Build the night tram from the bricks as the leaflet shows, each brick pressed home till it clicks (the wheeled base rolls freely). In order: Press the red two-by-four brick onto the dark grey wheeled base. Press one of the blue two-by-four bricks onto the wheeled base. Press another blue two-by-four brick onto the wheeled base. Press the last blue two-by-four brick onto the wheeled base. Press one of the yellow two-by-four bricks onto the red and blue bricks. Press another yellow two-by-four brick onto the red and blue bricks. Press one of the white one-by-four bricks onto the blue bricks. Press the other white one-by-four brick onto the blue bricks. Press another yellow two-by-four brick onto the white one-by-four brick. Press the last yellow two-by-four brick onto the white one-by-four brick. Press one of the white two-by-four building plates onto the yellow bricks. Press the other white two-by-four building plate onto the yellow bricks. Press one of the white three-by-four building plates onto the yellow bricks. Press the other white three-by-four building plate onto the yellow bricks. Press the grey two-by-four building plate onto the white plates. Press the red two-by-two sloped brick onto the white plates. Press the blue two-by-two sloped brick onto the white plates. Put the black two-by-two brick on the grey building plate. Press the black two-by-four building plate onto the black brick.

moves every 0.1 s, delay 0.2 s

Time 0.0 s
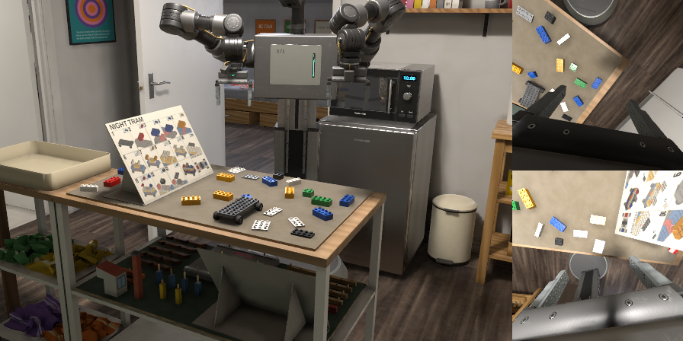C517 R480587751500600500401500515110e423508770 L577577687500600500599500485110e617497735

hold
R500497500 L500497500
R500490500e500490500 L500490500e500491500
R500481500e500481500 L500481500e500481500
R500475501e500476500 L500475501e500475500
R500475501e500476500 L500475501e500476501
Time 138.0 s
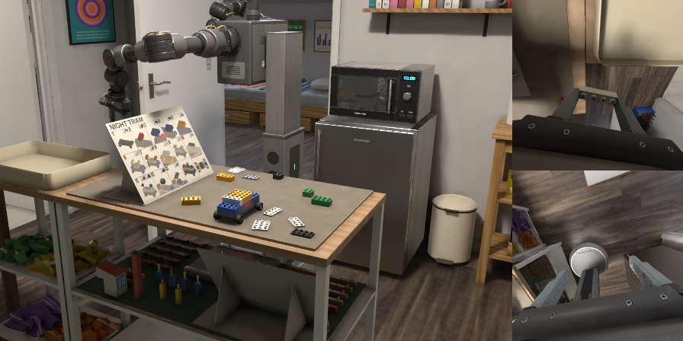C517 R449574956500600500551500586110e488494999 L361614780490597524426477564063e415532728

L512467559509521506500
L513466558509521506500
L513466555509520505500
L512469549508518505500
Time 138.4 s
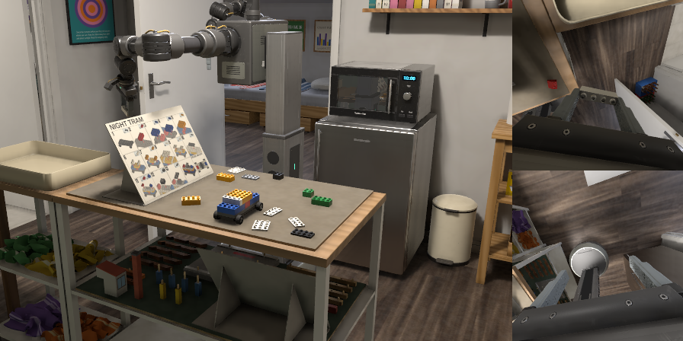C517 R449574956500600500551500586110e488494999 L366600804490592537449463578063e412531730

L510474540506515505500
L508480531505512504500
L505486521503508503500
L503491513502505502500
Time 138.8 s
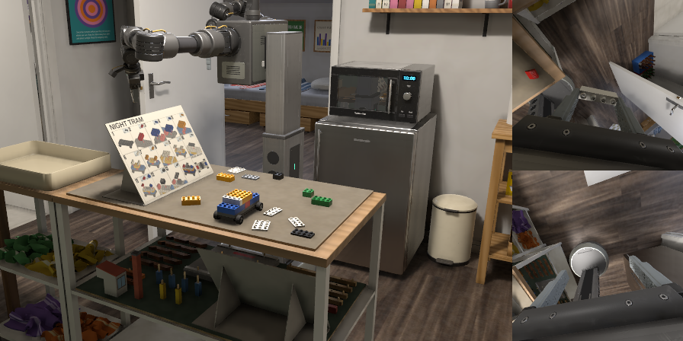C517 R449574956500600500550500586110e488494999 L371588823494587548473452583063e404531735

L502495506
L501498503501501500500
hold
hold
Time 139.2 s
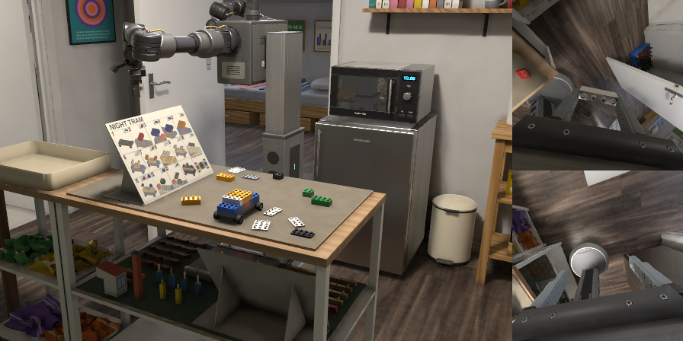C517 R449574956500600500550500586110e488494999 L372585827494586550478450584063e402531737

hold
B498500500
B490500500
B478500500
B467500500
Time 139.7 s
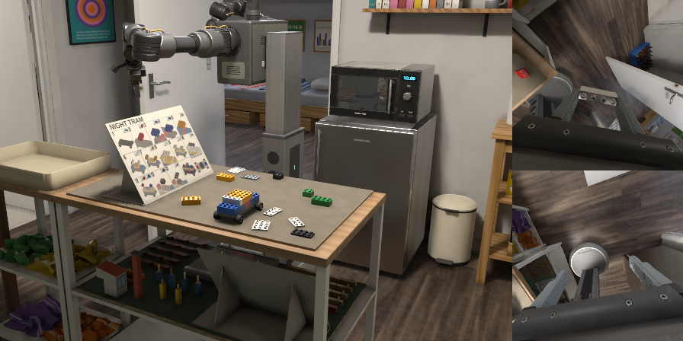C517 R449574956500600500550500586110e488494999 L372585827495586551478450584063e402531737

B457500500
B448500500
B442500500
B437500500
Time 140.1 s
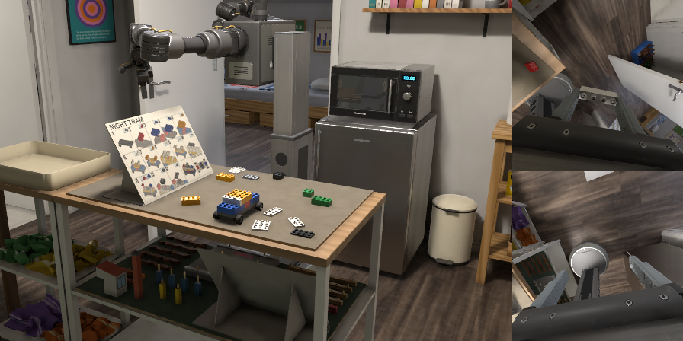C517 R460574949500600500551500586110e500494995 L383586820495586550478450584063e414531730

B434500500
B433500500
B434500500
B437500500
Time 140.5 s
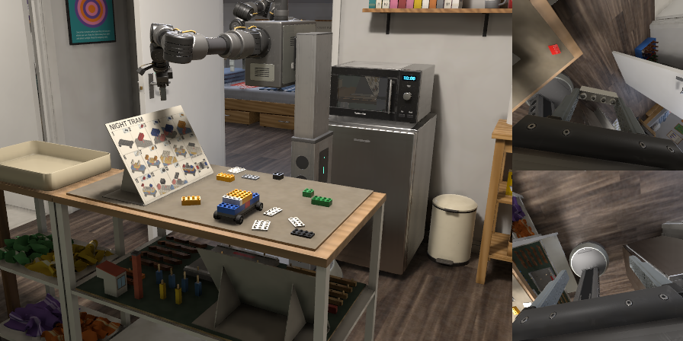C517 R483574936500600500551500586110e523494981 L406585807495586550478450584063e437531717

B444500500
B450500501
B459500501
B470500500
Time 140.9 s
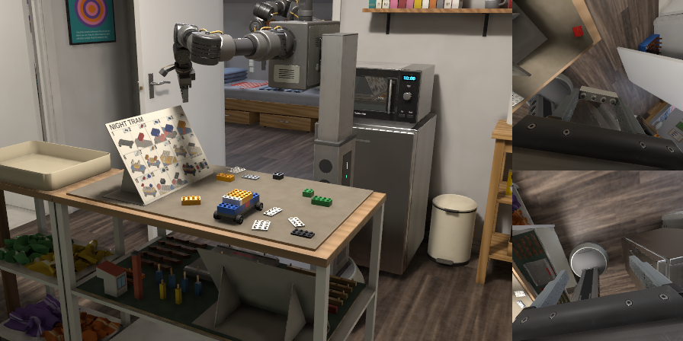C517 R508574922500600500551500586110e546494968 L430585793494586551478449583063e460531703

L498501501 B481500500
hold
B499500507
B500500520
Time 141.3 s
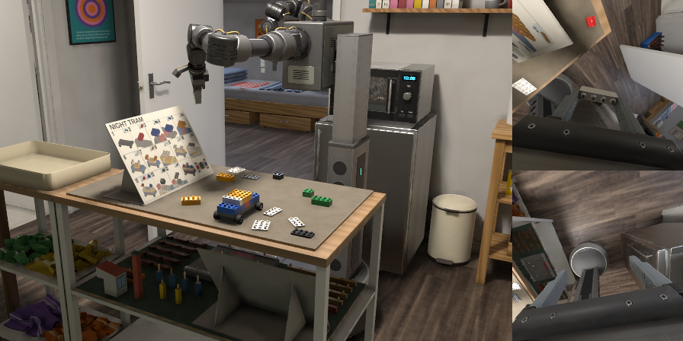C517 R520573914500600500550500586110e558494961 L442585785494586551478449583063e472531696

B500500535
R501498497 L502499496 B501500548
R501498496 B500500559
B500500566
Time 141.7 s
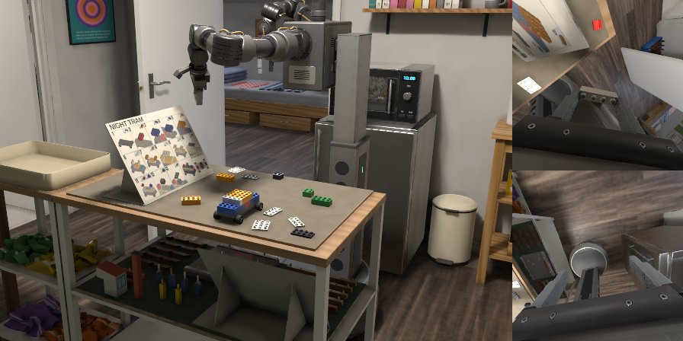C517 R513574912500600500546500589110e550494959 L443586779492586550473450582063e479531690

B500500572
L500500500 B500500573
B500500574
Re502495499 B500500570
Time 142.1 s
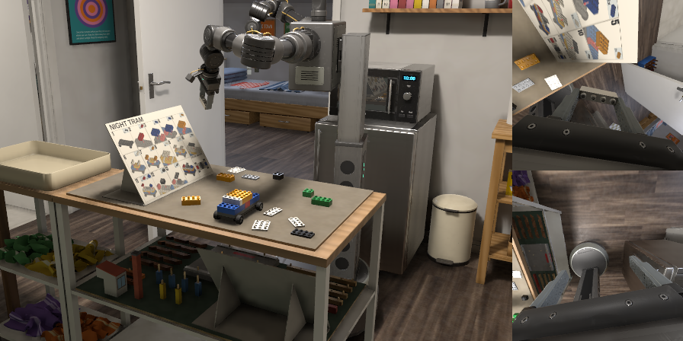C517 R497574897500600500528500596110e523494951 L454585753482586548458449576063e505531673

B500500563
L500500501 B500500553
B500500542
B500500528
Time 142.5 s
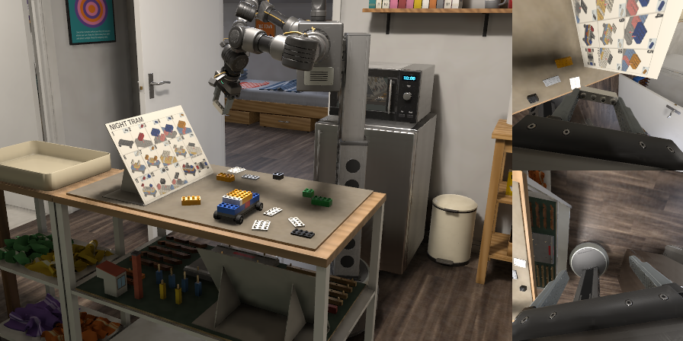C517 R481574876500600500505500600110e493493933 L472585725472586543442449564063e543531659

L499499502 B500500514
R501500502e499505502 L499499502
hold
hold
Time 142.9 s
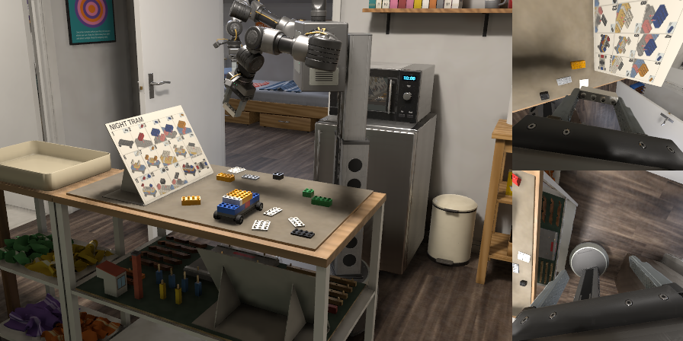C517 R477574869500600500498500600110e487493928 L479585718469586540438449560063e552531658

hold
R500500500
hold
hold
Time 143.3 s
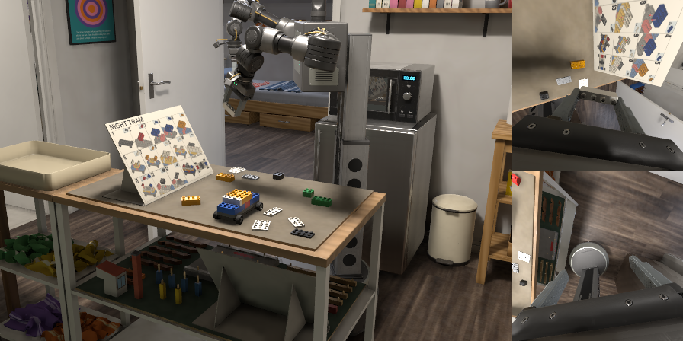C517 R477574869500600500498500600110e487494928 L478585719469586540438450560063e551531658

L501502497499499500500
L501506492499498499500
L503512483498496498500
L504518473497495497500
